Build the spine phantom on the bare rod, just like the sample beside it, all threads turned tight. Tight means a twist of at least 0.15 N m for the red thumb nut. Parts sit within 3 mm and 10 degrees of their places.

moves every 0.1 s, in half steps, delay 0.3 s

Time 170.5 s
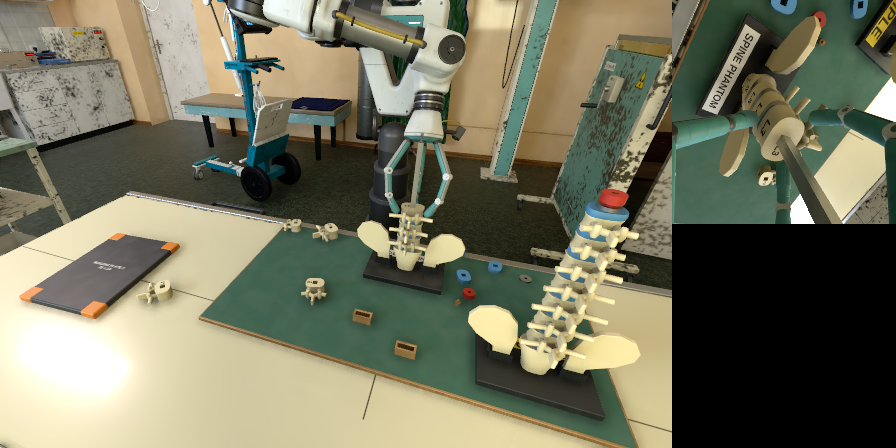C532 R540586405489593465472463411060t500465699i531518699m467519699e465487432

Rm501500500
Rm501500500
Ri501500500m502499500
hold
R502486500m503499501
R502462500m503499500
R506432497i499500500m502498500
R513404492
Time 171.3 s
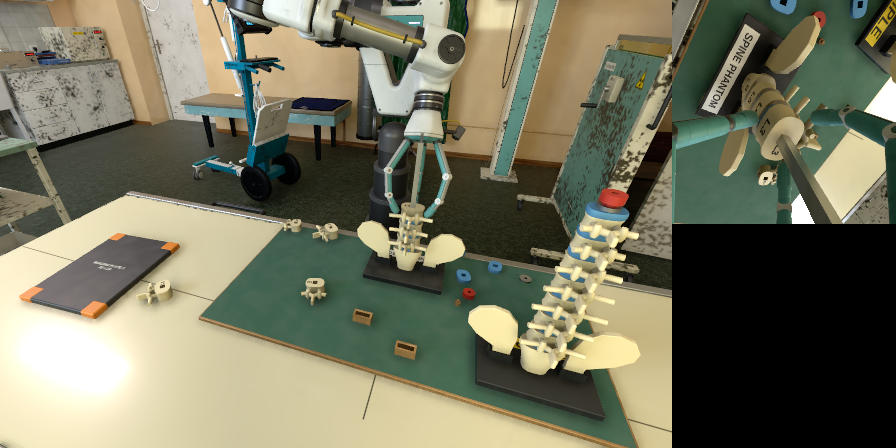C532 R540586405489593465472463411059t500465699i531518700m468519700e465487433

R532392472m499499500
R557396443
R573428410t500504501i496497500m505497500
R575478384
R544524374t500504501i496497500
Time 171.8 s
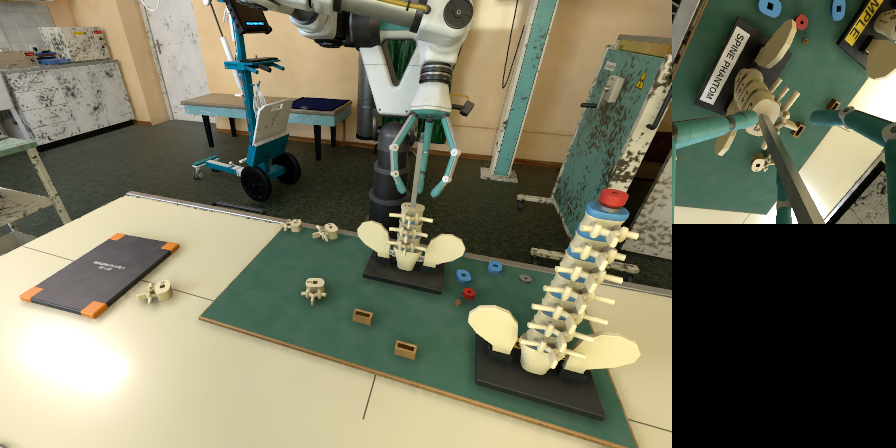C532 R543569401489593465472463411058t500465699i530518700m470517700e466478434

R493558380t500502499i497498499m503499499
R452562401t500507498i492495498m508495498
R428548429t500503499i498499499m503499499
R439526458t500505499i494497499m506497499
R462510481t500498501i503502501m496503501
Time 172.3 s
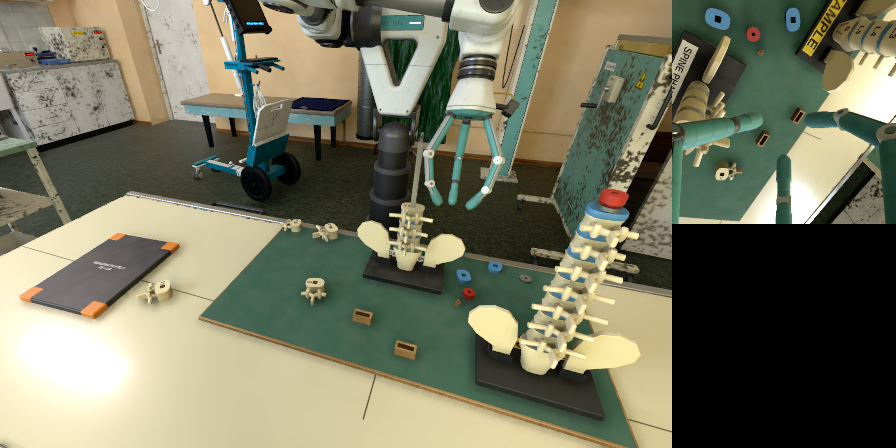C532 R549571378488593466472464411043t500471699i524514699m477513699e475483430

Rm496502501
R498500500
hold
hold
B498503500
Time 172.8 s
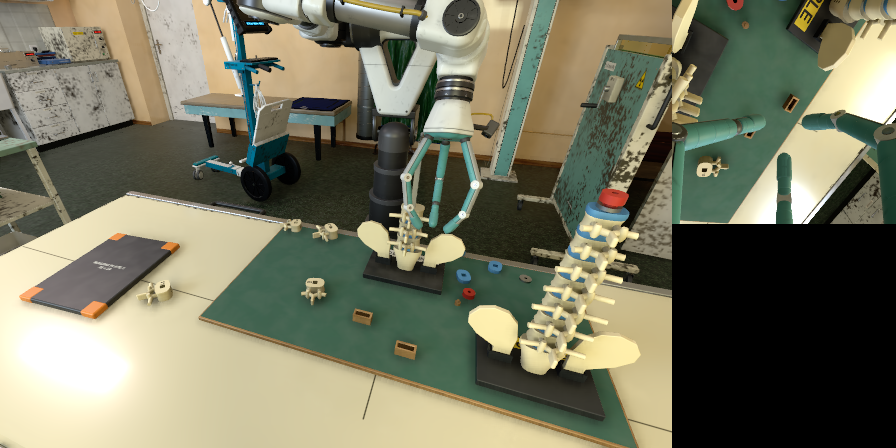C532 R541575372489593465472463411043t500472699i524514699m476514699e469486431

B492510500
B483521500
B475532500
B468541500
B462547500
B459550500
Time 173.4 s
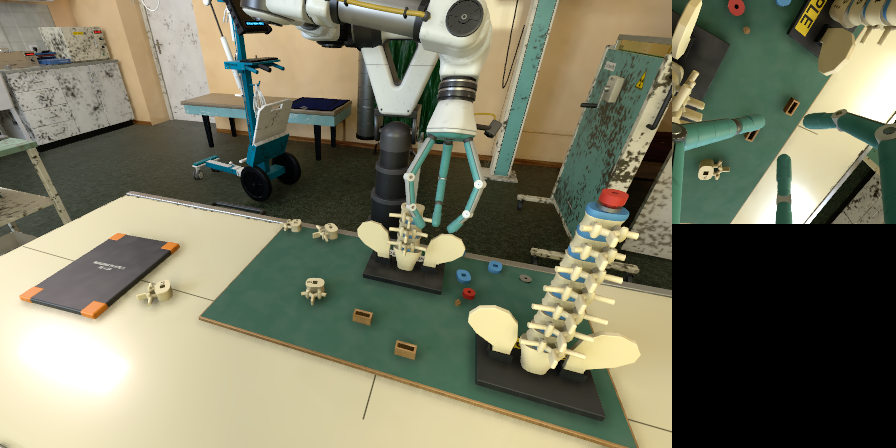C532 R546575375489593465471463411043t500472699i524514699m476514699e479486434

B458550500
B460548500
B463544500
B468538501
B475530501
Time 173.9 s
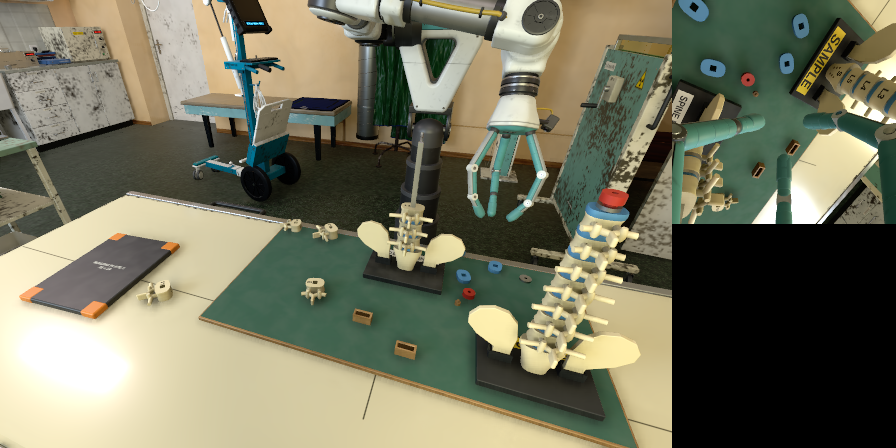C532 R578575384489593465472463411043t500472699i524514699m476514699e510486444

B483520500
B492510500
hold
hold
hold
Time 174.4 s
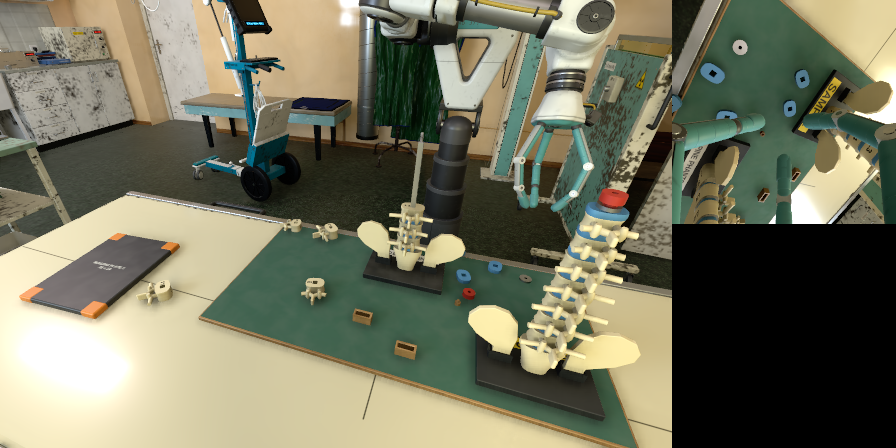C532 R599575391488593465472463411043t500472699i524514699m476514699e526486451

hold
hold
hold
hold
hold
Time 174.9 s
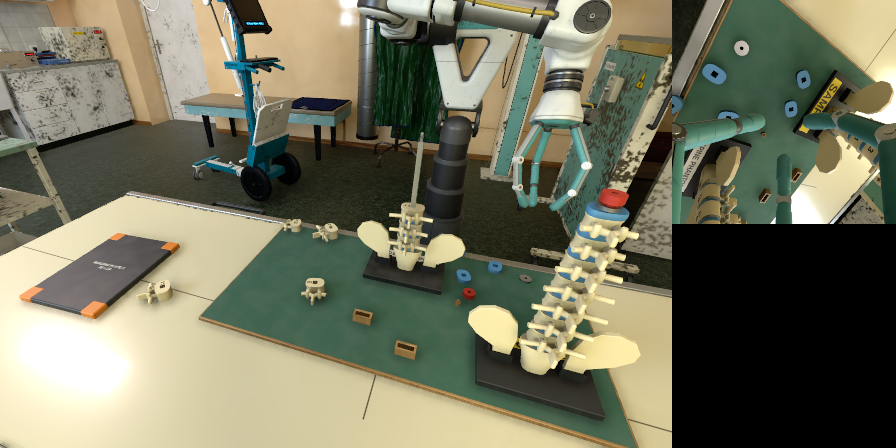C532 R597575392489593465472463411043t500472699i524514699m476514699e526486450

hold
hold
R494514515500506498500
R486532531503514494500
R473558553508530487500
R463578568510544483500
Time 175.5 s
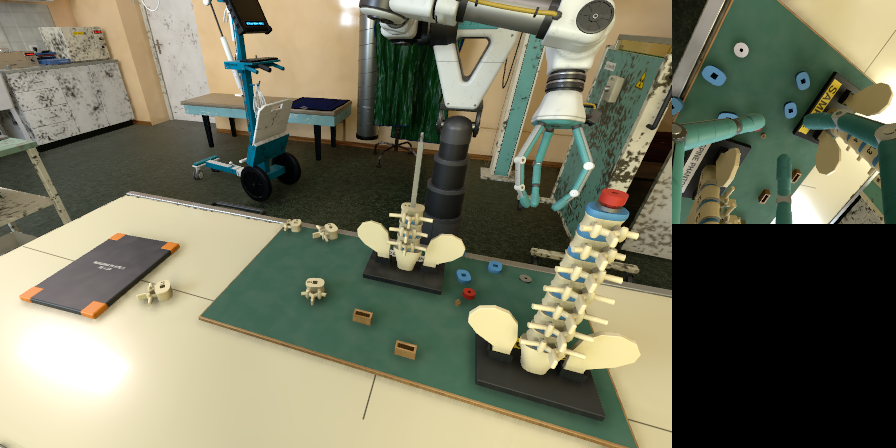C532 R597575392489593465472463411043t500472699i524514699m476514699e526486450

R456592581512550481500
R453598587510548483500
R451600591510542487500
R453600591507536489500
R453600589507532491500
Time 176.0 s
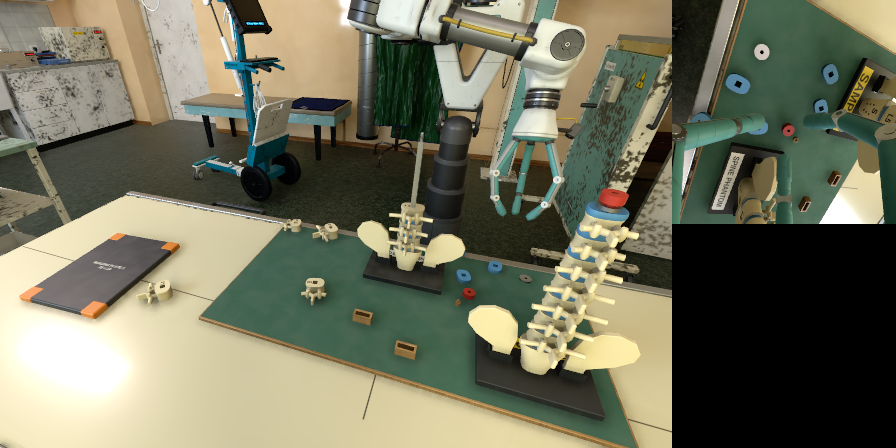C532 R591589403490596473448472419043t500472699i524514699m476514699e516495453

R458594583507528491500
R465578572507524495500
R473558555506518497500
R486534533504512499500
R494516515502506498500
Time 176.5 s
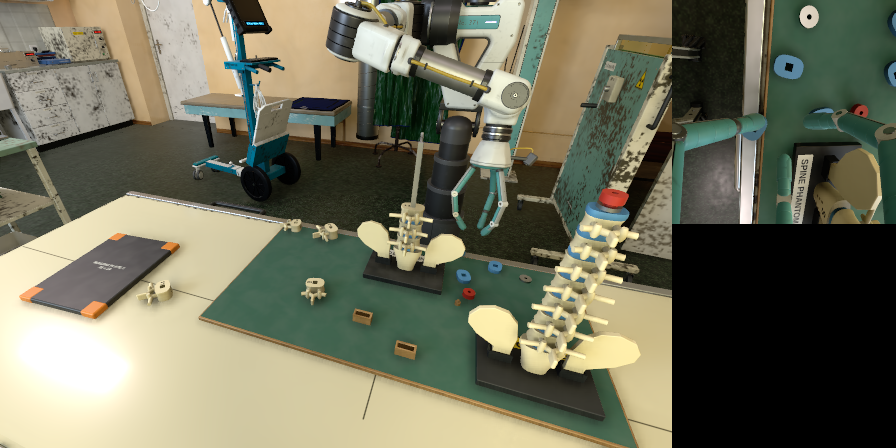C532 R581609421492598480428480433043t500472699i524514699m476514699e506507458

hold
R502500502
hold
hold
R500520498498496500500
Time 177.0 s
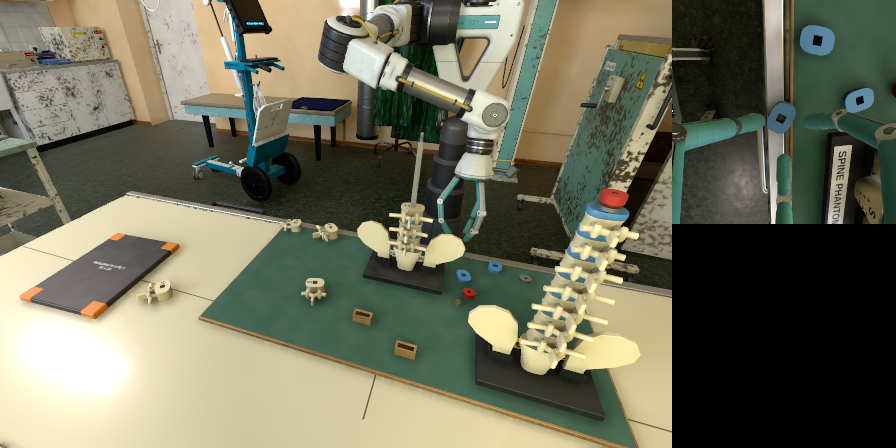C532 R578615427493598482424483438043t500472699i524514699m476514699e504510459

R499540496496492501500
R497552494
R499548492498492500500
R499540492498496500500
R499536494
R500524498
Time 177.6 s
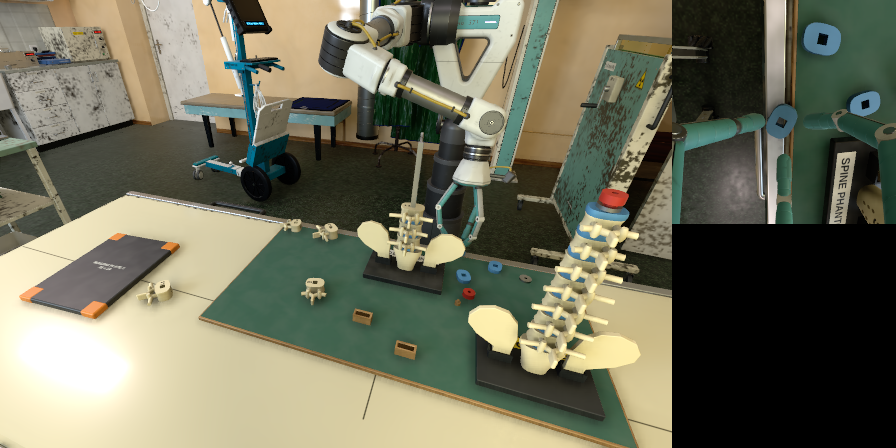C532 R578621426493598481426482435043t500472699i524514699m476514699e505514460

hold
hold
Rt500502500i498499500m502499500
Rt500505500i496498500m504498500
hold
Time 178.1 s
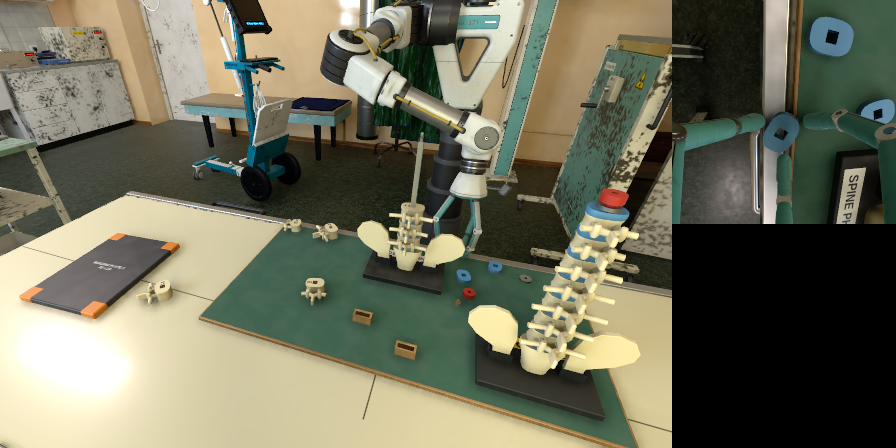C532 R577627425493598480427482435043t500472699i524514699m476514699e505517460

R502498500t500505500i496498500m504498500
Rt500499500i496498500m504498500
Rt500499500i496498500m504498500
Ri496497500m504497500
Ri496497500m499500500
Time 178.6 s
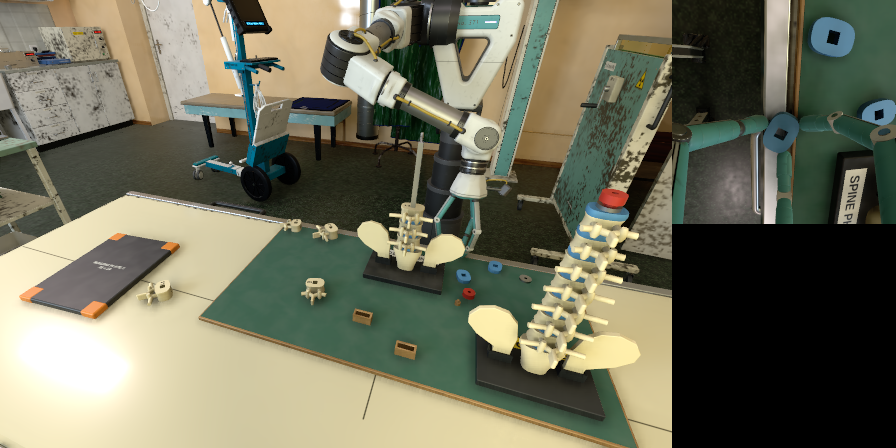C532 R577627425493598480427482434034t500475700i520512699m481511699e505517460

Rt500504499i497498499m503498499
Rt500509498i493496497m509495497
Ri492495497m510494497
Rt500509497
Rm507494497
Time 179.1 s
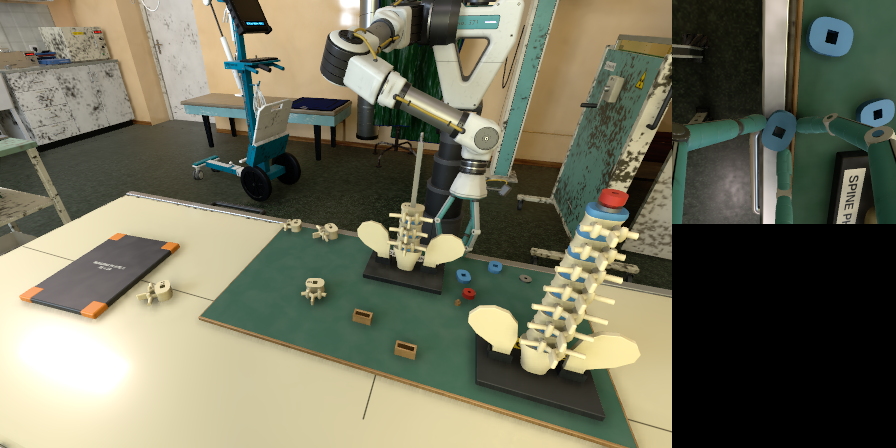C532 R577627425493598480427482435030t500474700i517510699m483510699e505517460

Rt500509497i492495497
Ri492494497m508494497
Rt500510498
Rm508493497
Ri492494497
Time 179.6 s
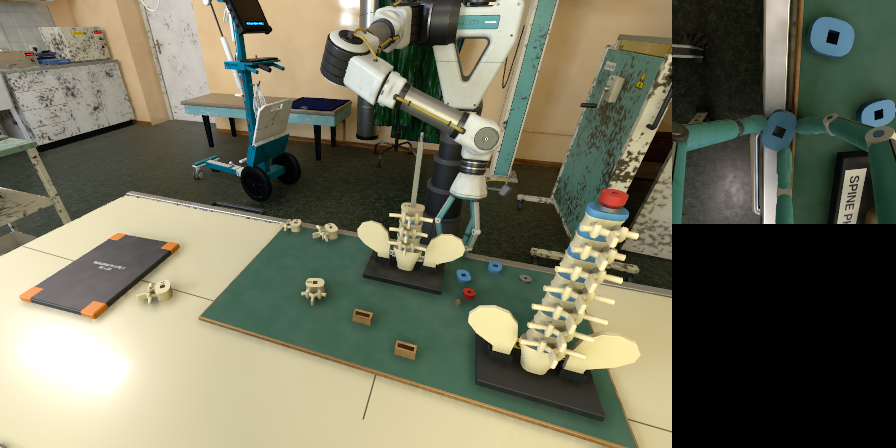C532 R577627425493598480427482435029t500475699i516510699m484510699e505517460

hold
R500498500t500511498i491493497m509493497
hold
Rm509492497
Rt500511497i491493497
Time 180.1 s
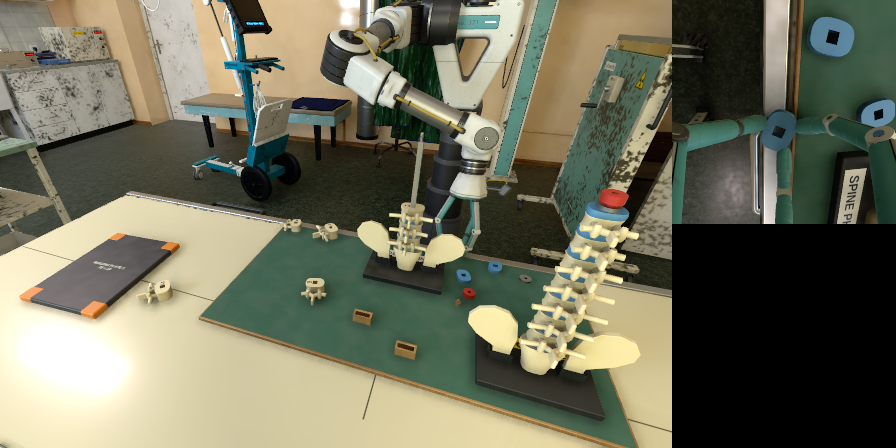C532 R577627425493598480427482435029t500475699i516510699m484509699e505517460

hold
Rt500512497m510492496
Ri491492496
R502486502
R503462504500498500500
R500426504
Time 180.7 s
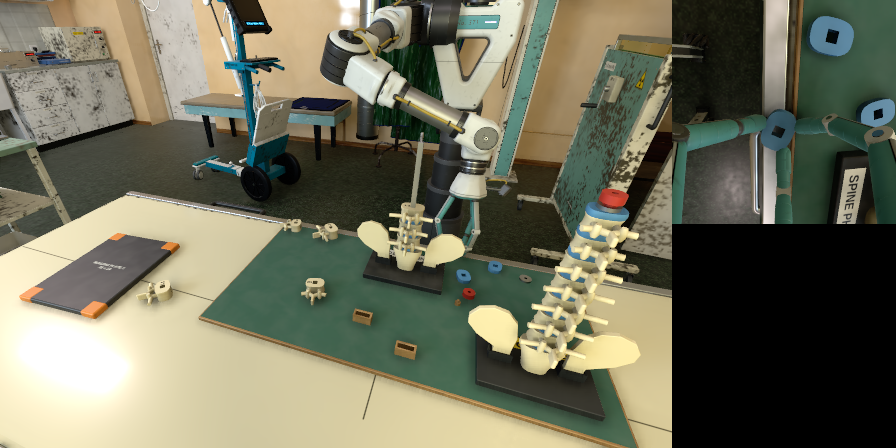C532 R577627425493598480427482435029t500474699i516509699m484509699e505517460

R492390501502496500500
R478362495504496500500
R465346488506494501500
R456338484506490501500e452400532
R450336482508488501500i491492497m509491497
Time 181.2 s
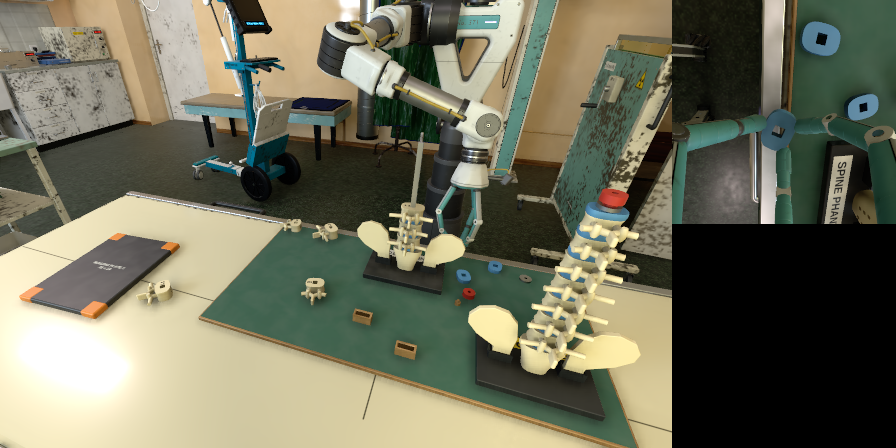C532 R576615425494598480428482434028t500474699i516509698m484509699e501508461

R448336480510486501500
R444336479512486501500
R440338477512484499500
R438338476512482499500
R433342472512480499500
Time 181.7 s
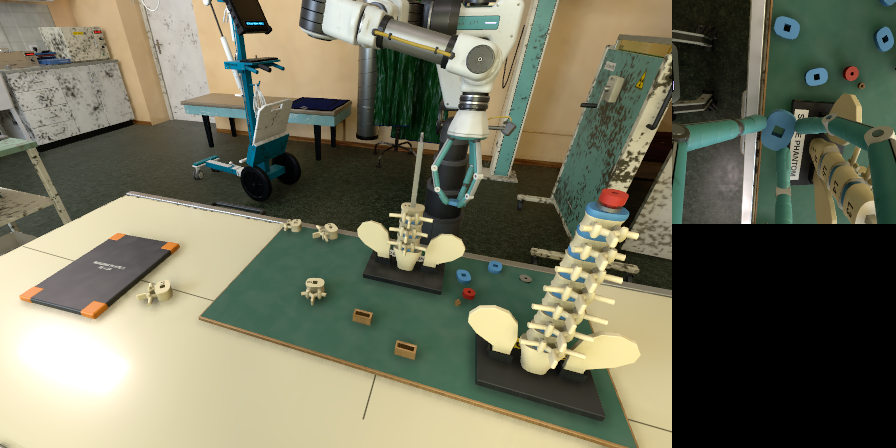C532 R566580421495599485433485427028t500474699i516509699m484508699e491489468

R426346467514478500500e479446536
R415360457516476498500e484450532
R402378448518474498500e491464521
R400410445516474498500i492491497m509491496
R410448449514478498500
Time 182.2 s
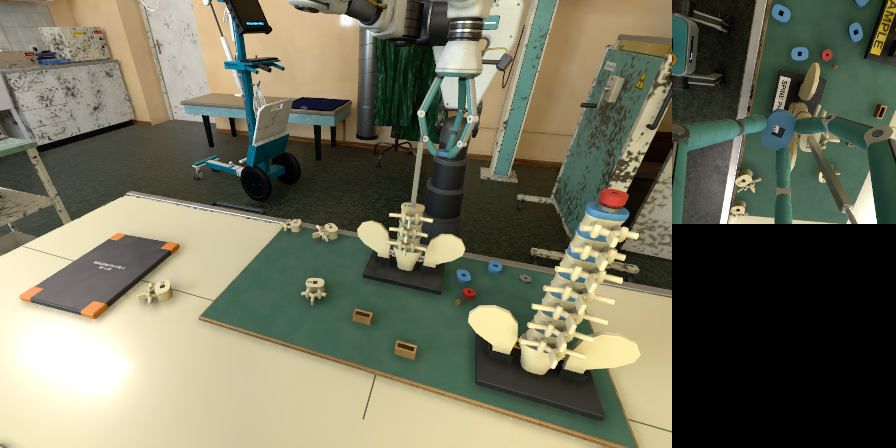C532 R553552416497600493443492418028t500474699i516509699m484508699e485477477

R434480462510484499500
R464496478
hold
R498498500
R502498502
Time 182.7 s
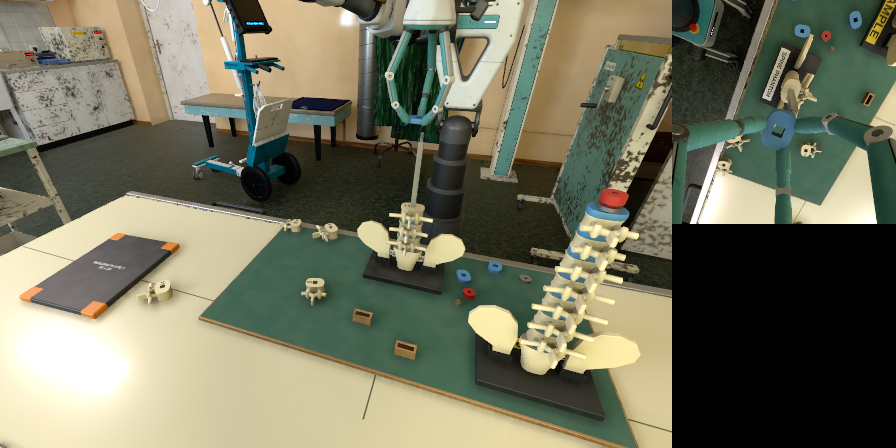C532 R534538407500600503456503410029t500474699i516508699m484508699e485475478

hold
R506498501
R519504494498500500500
R531508490
R534516488498502500500m508490496
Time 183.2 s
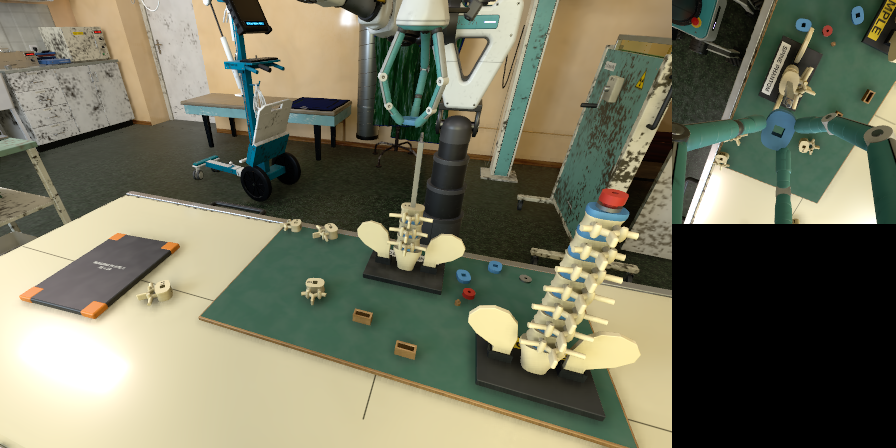C532 R534538406499600503457502410029t500474699i516508699m484508699e485475477

R527520491
R517524496
R508526501
R504530502
R502530502
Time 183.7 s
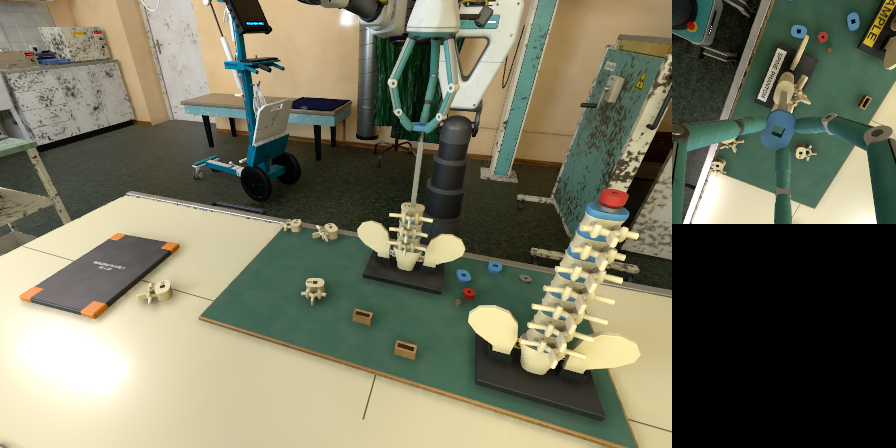C532 R539541404499600502456502410029t500474699i516508699m484508699e487476475

R502532500
R502528500
R502520500
hold
Rt500513497m507491497
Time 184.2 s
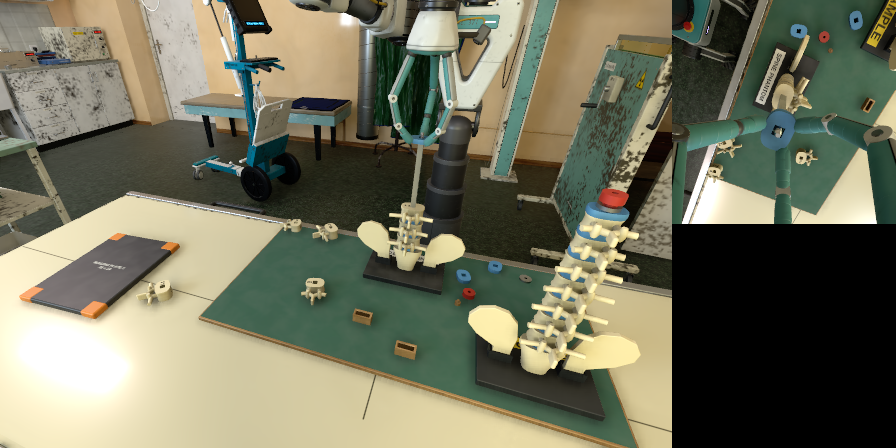C532 R539548404499600502456502410029t500474699i516508699m484508699e487479474

hold
hold
R503522504489500505500t500511497i494492497m505493498
R505546507478500511500t500510497i495493497m504494498
R507572511470500516500i496494498m504495498e475510523
R508584513463500520500t500509498i496495498m503496498e475512523
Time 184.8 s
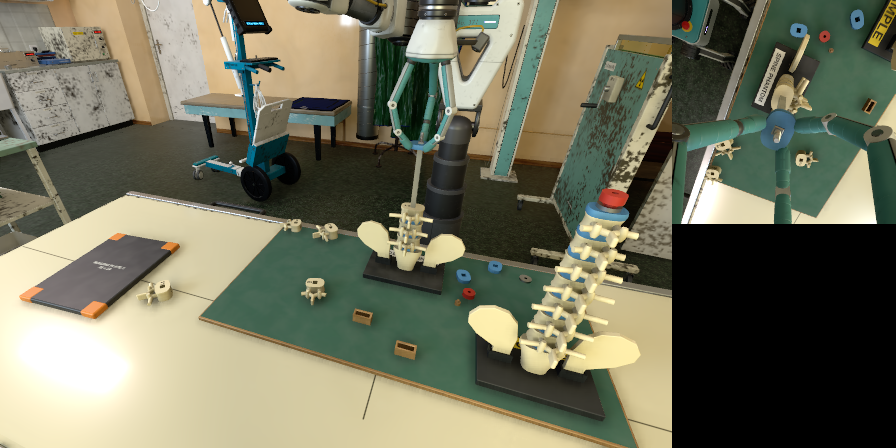C532 R539550404499600501456501410029t500474699i516508699m484508699e486480475

R508590513461500519500m503496499e479512520
R508592513461500519500i496496499e484520512
R507590511468500514500t500507499i497497499m502497499
R507582507476498511500i497496499m503496499
R505568505485498506500t500506499m503497499
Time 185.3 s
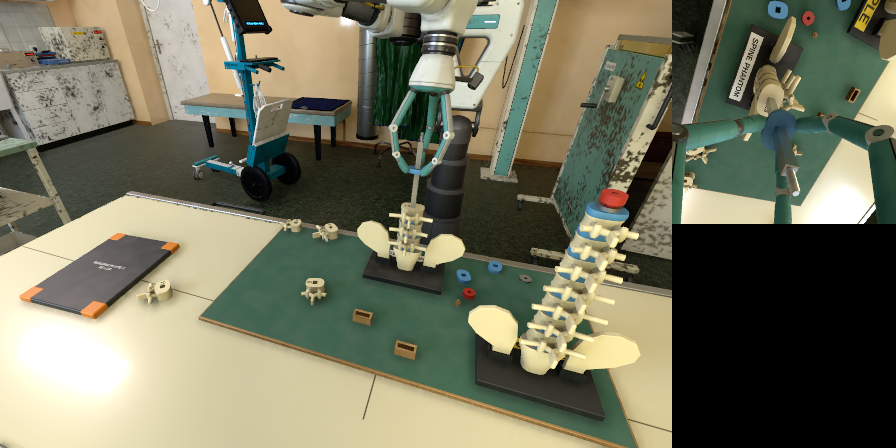C532 R539566405486597478457474413030t500474699i517509699m483508699e482482478

R506550503t500505499i497496499m502498499
R504530502t500499500i499499500m501500500
Rt500494501i501502500m499501500
Rt500494501i503503501m498502501
Rt500495500i503503500m497502500
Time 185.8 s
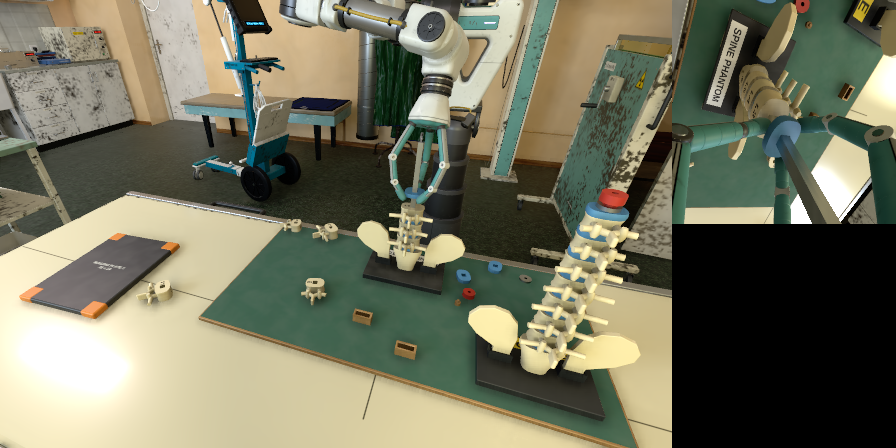C532 R539579405482593467459462417026t500478698i516508699m484508699e482488478

Rt500494500i503502500m497502500
Rt500491501i507504500m493504500
Rt500489501i507504500m493505500
Rt500489502
Rt500496501m497503500
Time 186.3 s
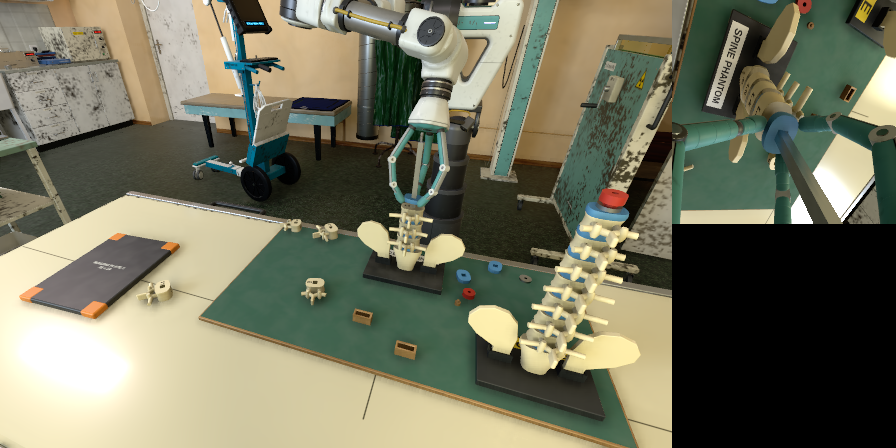C532 R539580405482593467459462417037t500474698i521512699m479510699e482488477

Rt500503500
R504496502t500506499
R506496503t500504500
R505496505t500502500
hold
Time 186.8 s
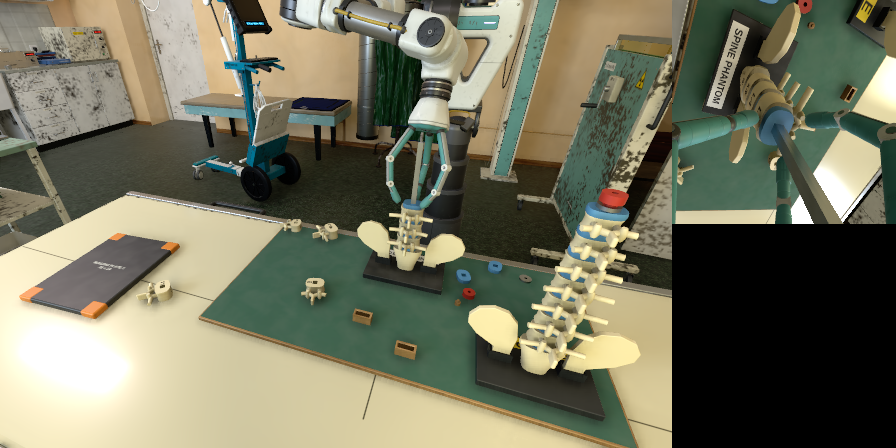C532 R539580405482593467459462417050t500467699i526515699m473515699e482488477

R503498504
hold
hold
hold
hold
R504498502
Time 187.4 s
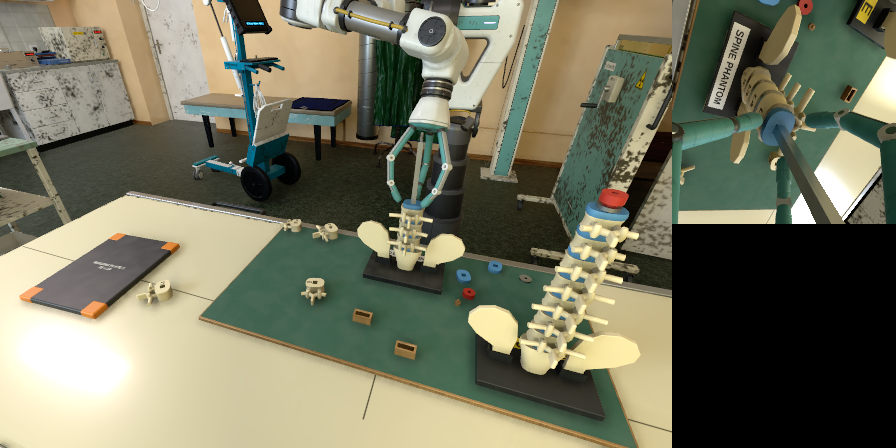C532 R539580406482593467459462417048t500469699i526515699m473515699e482488477

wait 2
R502474502500502498500
R496448503502506496500
R471416507505518491500
R442404511510530485500
R405418519513540479500
R378448527515542478500e439498587
R363492536515544478500e436516595
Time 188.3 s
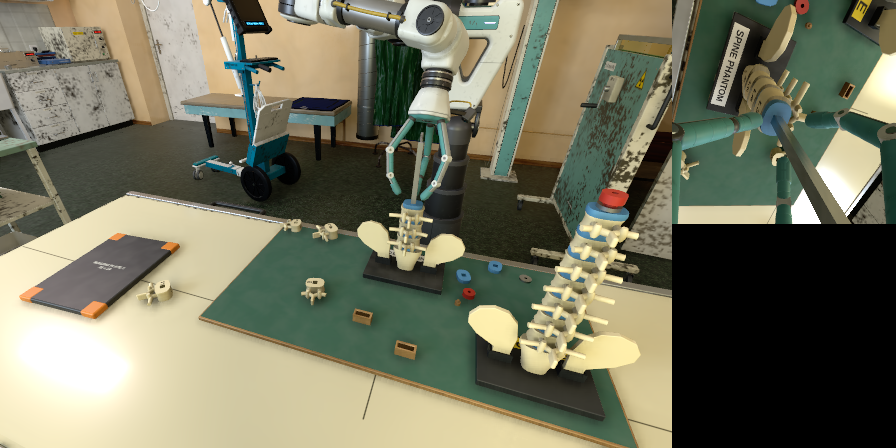C532 R537572406483594469454465418048t500469699i526515699m473515699e479484482

R364530544517544480500
R383568554516542482500
R404592563516540484500
R427610572514536488500
R444618582513532490500
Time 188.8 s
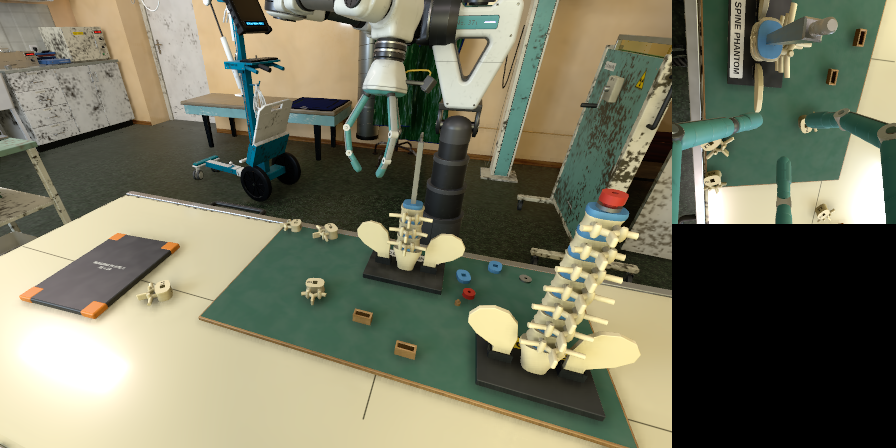C532 R513567413491598483428482433048t500469699i526515699m473515699e467487499

R457620587511528491500
R464620592511524493500e479548560
R470618595509522495500e480540562
R475612592509518495500
R480592580506514497500
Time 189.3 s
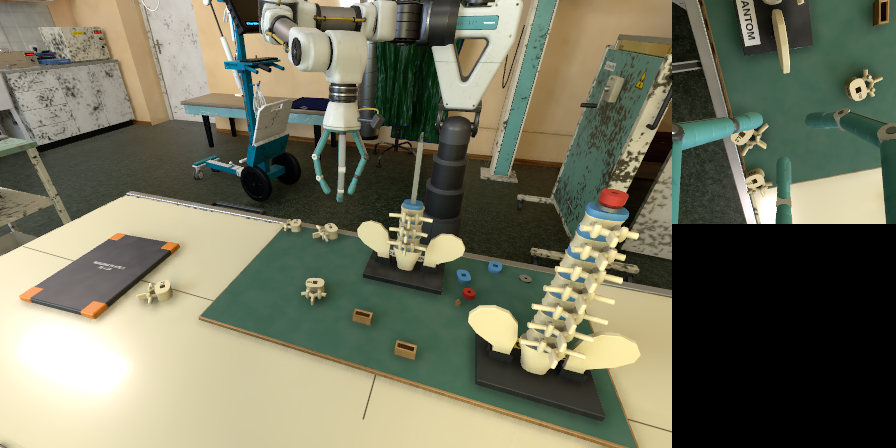C532 R498592431498600495412496453048t500469699i526515699m473515699e461498511

R486570563506510497500
R493540537
hold
R501504506500502500500
hold
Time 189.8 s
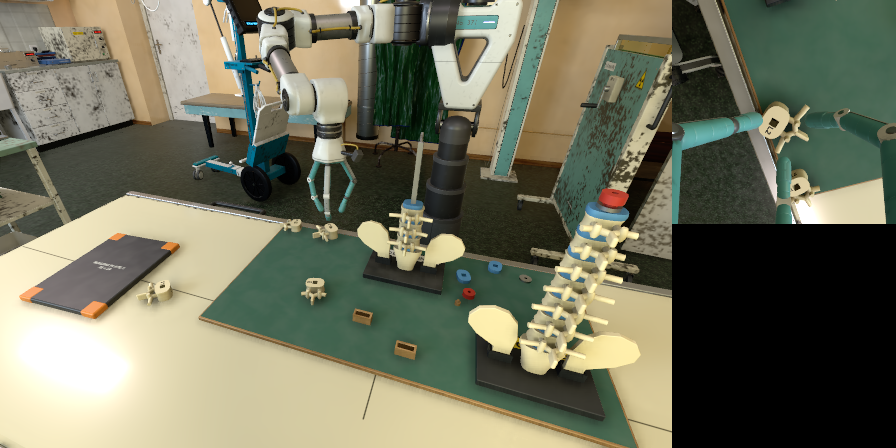C532 R494610445500600500408500461048t500469699i526515699m473515699e459504520

hold
hold
R502518500
R502538500
R502552500
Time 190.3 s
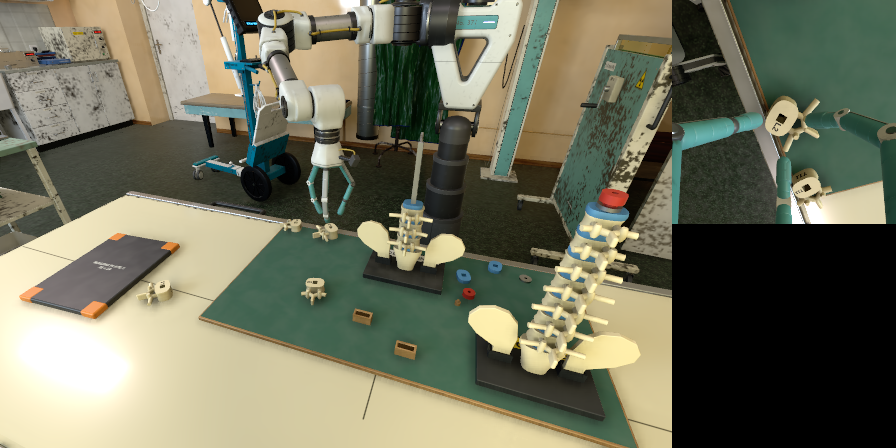C532 R494611447500600500407500462048t500469699i526515699m473515699e459504521

R502550500500502500500
R504542500
R504536502
hold
R504512502
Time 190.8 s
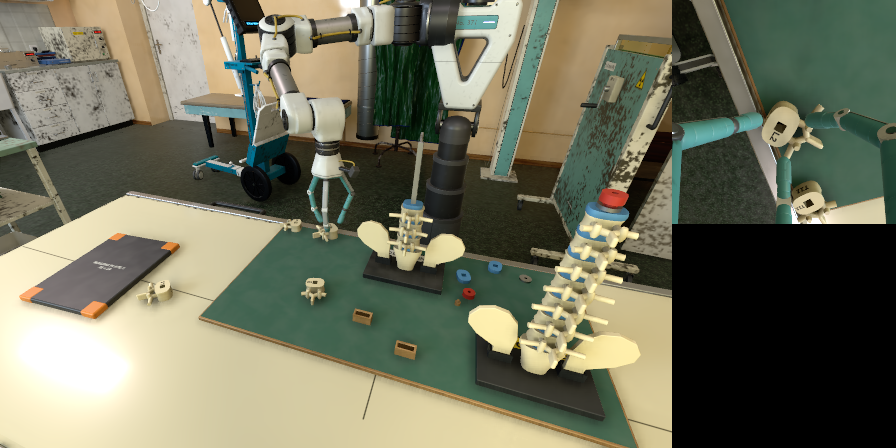C532 R494620447500600501407500463048t500469699i526515699m473515699e460508519

R502502500
Rt500503500i498499500m502499500
Rt500505500i496498500m504498500
Rt500505500i496498500
Rt500505500i496498500m504498500
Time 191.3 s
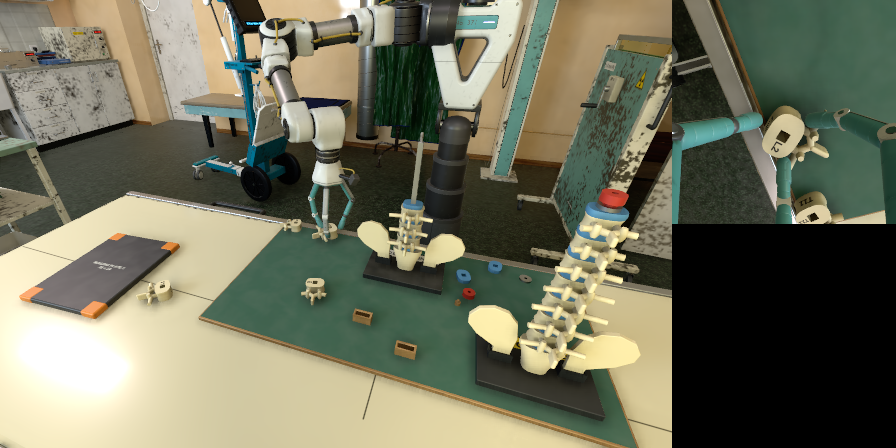C532 R494623447500600500407500463048t500470699i526515699m473515699e460509518

Rt500505500i496498500m504498500
Rt500505500i496497500m504498500
Rt500502499i498498499m502499499
Rt500506498i493495498m507496498
Rt500510497i488492496m512493496
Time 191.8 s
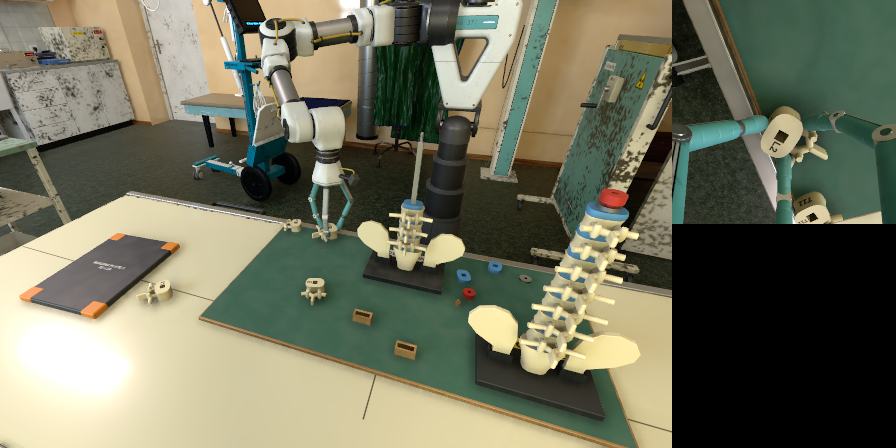C532 R494623447500600500407500463037t500476700i522513700m478513700e460509518

Rt500511497i486491496m514492496
hold
Rm512492496
hold
Rt500507498i491494497m507494498
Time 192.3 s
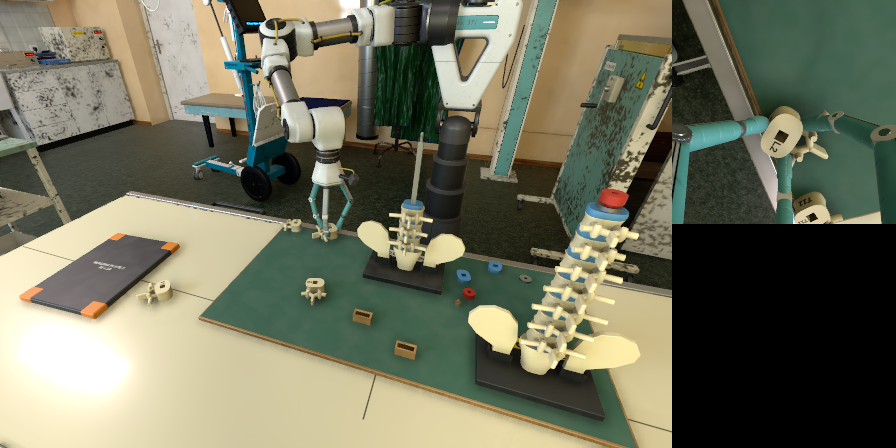C532 R494623447500600500407500463035t500477699i521513699m480512699e460509518

hold
hold
Ri492494497
hold
R502496500
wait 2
R504472499500496502500
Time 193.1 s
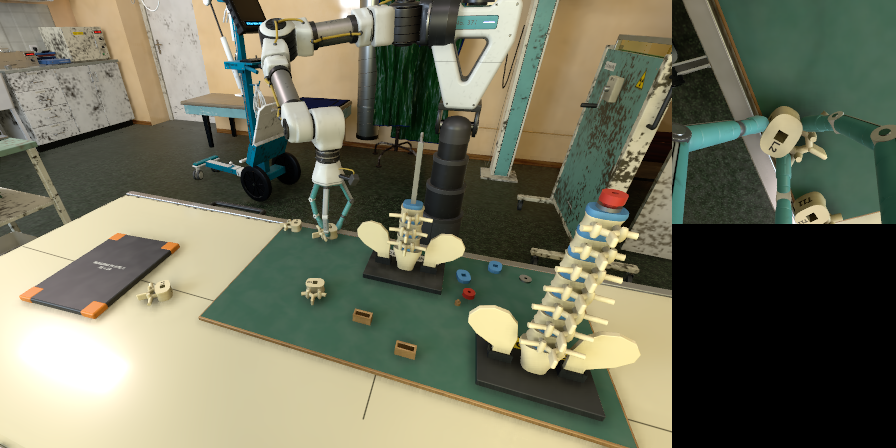C532 R494623447500600500407500463035t500476699i521513699m479512699e460509518

R506444497500492502500
R516406484500478502500
R530382471500466500500e499454492
R544362455498458500500t500509498i491492497m510494497
R553354446498454500500t500510497i489491496m512493496
R560350441500456502500t500511497i488491496m513492496
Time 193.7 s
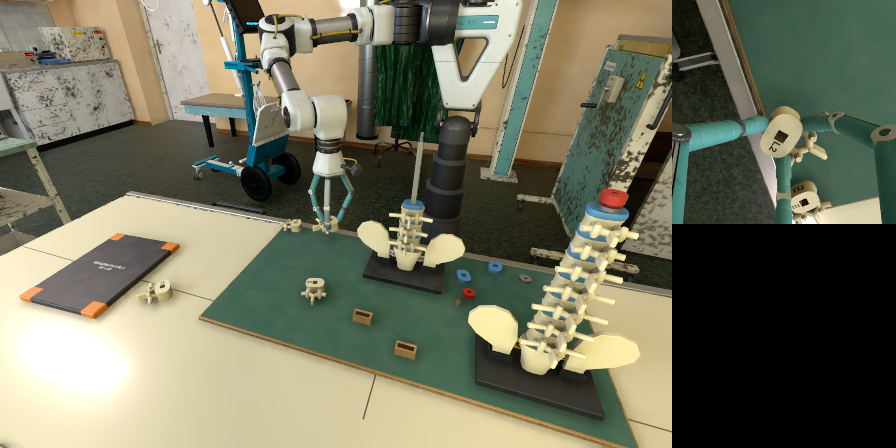C532 R496609443500600500412500452035t500476699i521513699m479512699e459505518

R560350439500458502500
R562350437500460502500e523440440
R562350437500460502500m512492496
R564350437500462502500
R564352435500464502500
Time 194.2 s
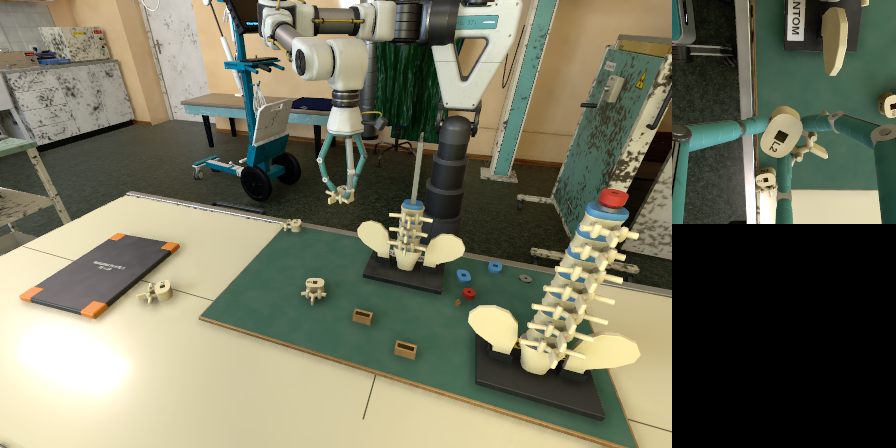C532 R506583432499600499429499430035t500477699i521512699m480512699e462494509

R567356434500464500500
R571358432500464500500
R579364429500464500500e559438427
R583376430498466502500
R580402437498470502500m511491496
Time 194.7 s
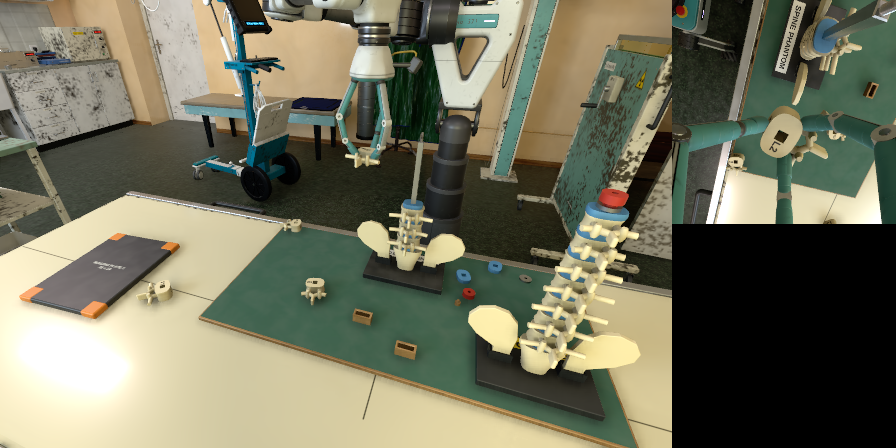C532 R519553419499600498449498414035t500477699i521512699m480512699e471482494

R568430452498476502500
R546460471
hold
hold
hold
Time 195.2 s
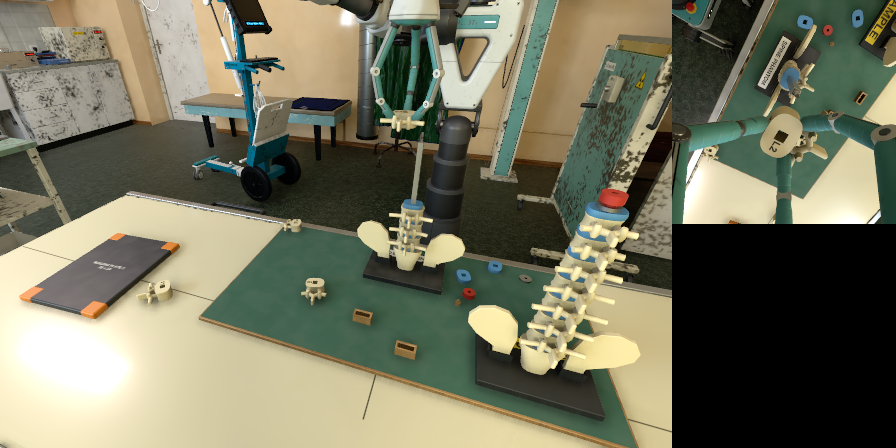C532 R533535407499600498467497406035t500476699i521512699m480512699e483472481

hold
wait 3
R504500502
hold
hold
hold
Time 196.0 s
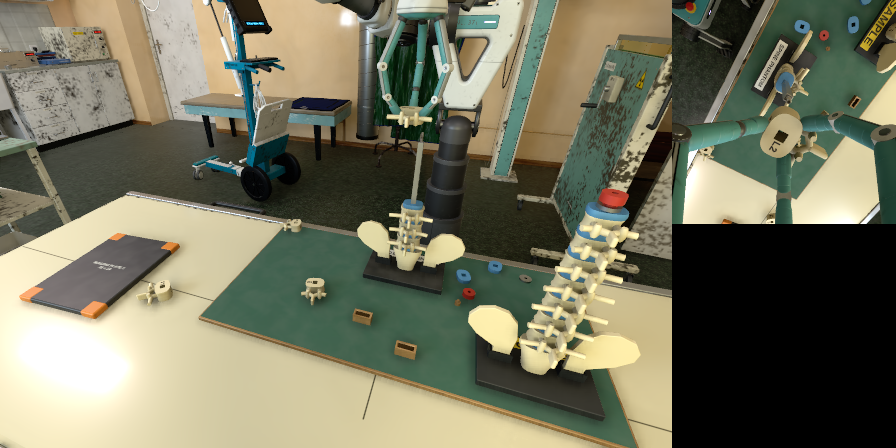C532 R534534406499600497468497405035t500476699i521512699m480512699e483472480

R521502496
R537508494
R543514493502500500500
R535518494
R521522496
R510526499t500507498i492493497m507493497
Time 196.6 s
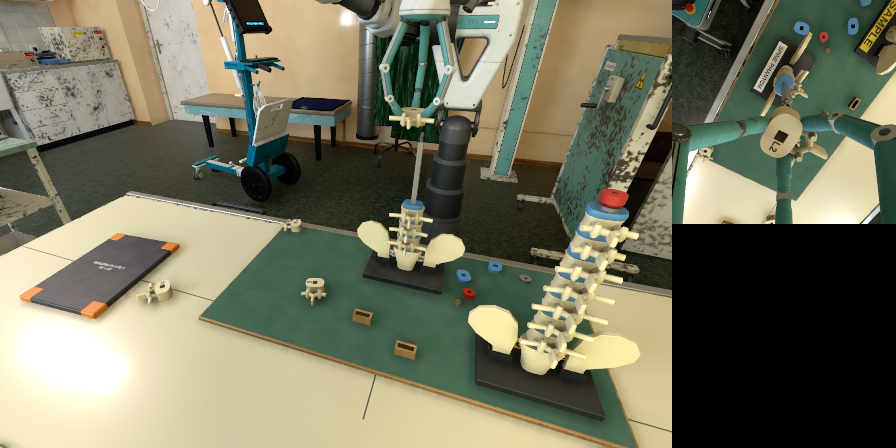C532 R537536406499600497468497405035t500476699i521512699m479512699e485473478

R506530501t500507499
R504532502
R504532502
R502530502
hold
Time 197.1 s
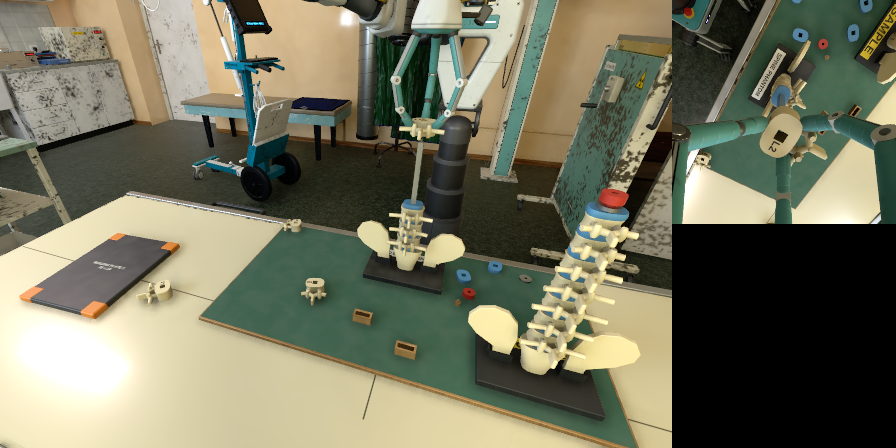C532 R540541405499600498468498405035t500475699i521512699m479511699e486475476

R502510502
hold
hold
R504498502t500509498i493493498m508495498
hold
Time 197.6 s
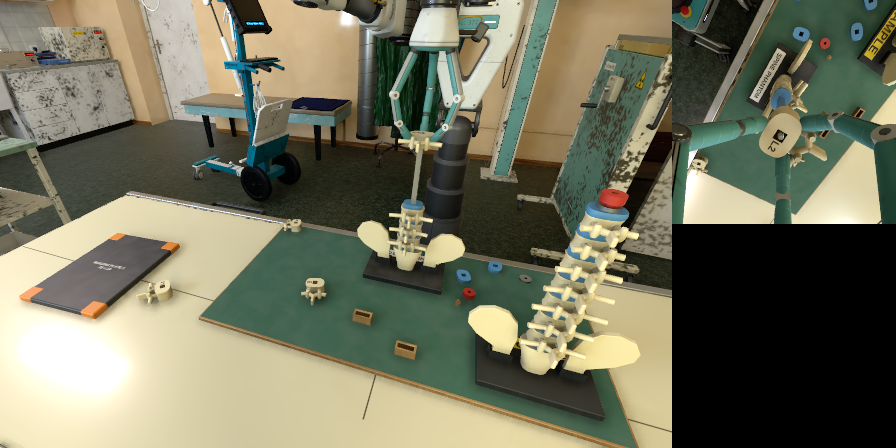C532 R540546405499600498468498405035t500475700i521512699m479511699e486477476

R504510502
R504530502
R504560500e497526496
R504586500e495536495
R504600502
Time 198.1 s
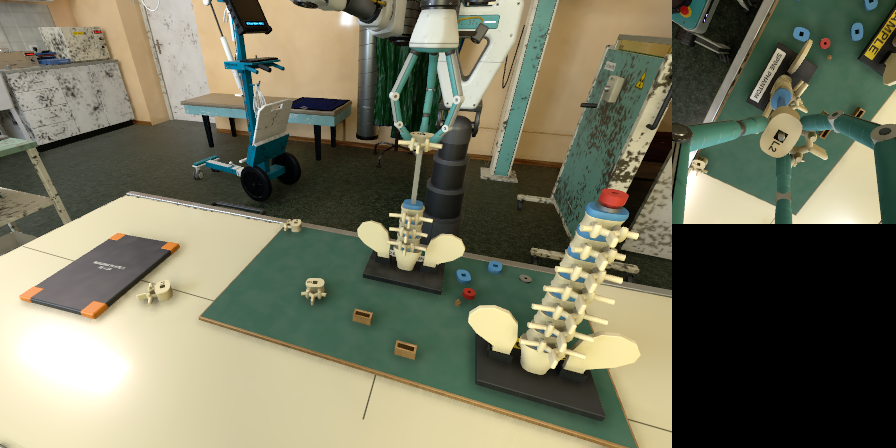C532 R540547405499600498468498405035t500476700i521512699m479512699e485478476

R504606502
R502596502
R502580502
R504558502t500509497i490492497m509493497
R504544502m509492497
